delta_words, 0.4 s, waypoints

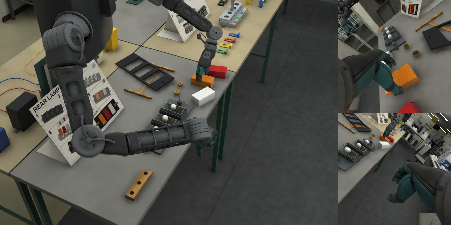R 125 1094 1007, 0 100 0, 45 0 89, 44, tips 15 17 124, 24 75 125, 6 77 125, -10 40 66. L 168 1218 1642, 0 100 -1, 40 1 92, 77, tips 15 -1 125, 24 -92 125, 6 -93 126, -10 -40 66. Base. Camera 1280, 0 67 74, 100 0 0

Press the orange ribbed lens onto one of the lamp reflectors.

R right 0 open 1t500500500i500500500r500500500 L right 4 down 25 tipaway 0 close 12t500495500i500507500m500507500r500500500
